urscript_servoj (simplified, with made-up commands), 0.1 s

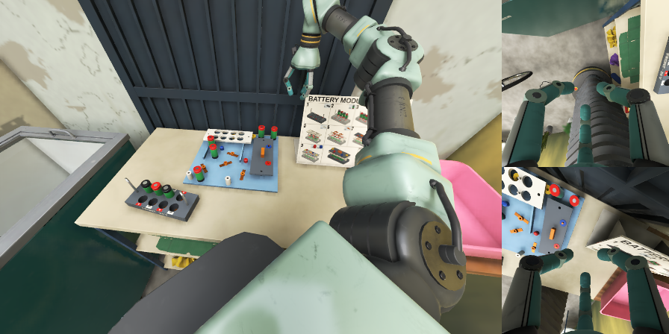R joints 120 59 -109 51 -131 132 -97, 491 -592 1114, 0 0 -100, -77 -64 0, 43, tips 0 -29 146, 25 15 147, -26 15 147. L joints 136 61 -125 120 -102 104 -11, 389 326 1064, 0 1 -100, 87 -49 -1, 39, tips 0 28 146, 24 -14 147, -24 -13 146. Torso joints 357. Base. Head -37 47. Camera 87 -52 1392, 54 -41 -73, -60 -80 0
right: servoj([2.0943, 1.0328, -1.9034, 0.8957, -2.2840, 2.3004, -1.6954])
right: rq_move(178)
right: set_thumb([0.000, -0.029, 0.146])
right: set_index([0.025, 0.015, 0.147])
right: set_middle([-0.026, 0.015, 0.147])
left: servoj([2.3724, 1.0695, -2.1892, 2.0866, -1.7759, 1.8113, -0.1966])
left: rq_move(184)
left: set_thumb([0.000, 0.028, 0.146])
left: set_index([0.024, -0.014, 0.147])
left: set_middle([-0.024, -0.013, 0.146])
set_torso([0.357])
set_base([0.000, 0.000, 0.0000])
set_head([-0.6496, 0.8190])

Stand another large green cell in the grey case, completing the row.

right: servoj([2.0965, 1.0332, -1.9044, 0.9013, -2.2859, 2.3024, -1.6928])
right: set_thumb([0.000, -0.030, 0.147])
right: set_index([0.025, 0.015, 0.146])
left: servoj([2.3737, 1.0730, -2.1898, 2.0880, -1.7766, 1.8116, -0.1976])
left: set_thumb([0.000, 0.027, 0.147])
set_base([0.005, 0.004, 0.0917])
set_head([-0.6469, 0.8181])
